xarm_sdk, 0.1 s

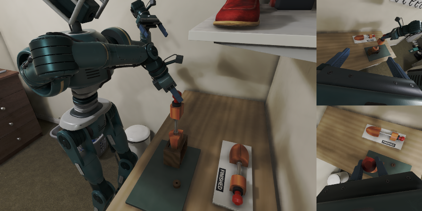R 478 14 335, 45 31 -84, 59 -81 1, 34. L 257 285 509, 72 -41 -56, -44 -89 10, 110. Base. Camera 698 -606 686, -38 77 -51, 90 43 -3
right.set_servo_cartesian([477.6, 14.1, 334.9, 179.2, -33.1, 36.6])
right.set_gripper_position(264)
left.set_servo_cartesian([256.8, 284.8, 508.9, 170.3, -55.1, -18.0])
left.set_gripper_position(850)
base.move(0.0, 0.0, 0.0)

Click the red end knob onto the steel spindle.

right.set_servo_cartesian([477.6, 14.1, 319.9, 179.2, -33.1, 36.7])
right.set_gripper_position(2)
left.set_servo_cartesian([257.1, 284.8, 508.9, 170.3, -55.1, -18.0])
